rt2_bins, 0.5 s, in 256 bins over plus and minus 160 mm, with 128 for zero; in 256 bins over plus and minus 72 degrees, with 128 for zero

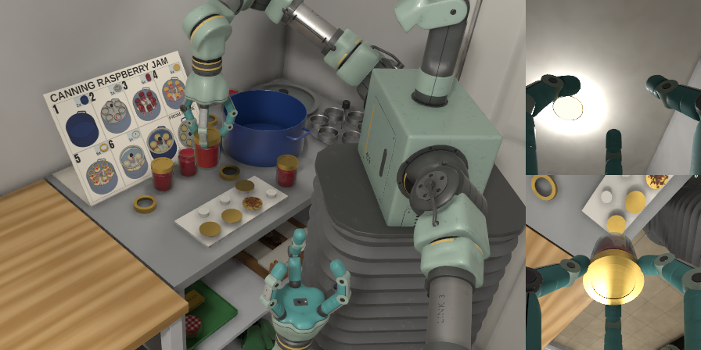R 448 -113 290, 0 0 -100, -79 61 0, 52, tips 0 -33 146, 29 18 146, -29 17 146. L 308 363 379, 0 -1 100, 6 -100 -1, 71, tips 0 44 146, 37 -22 146, -38 -22 146. Base. Camera 441 919 926, -9 -81 -58, -100 8 6

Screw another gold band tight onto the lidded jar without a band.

0 151 61 44 128 128 159 188 128 128 128 128 128 128 128 128 128 125 140 138 128 128 132 126 128 128 128 128 128 128 128 128 128 128 128 128
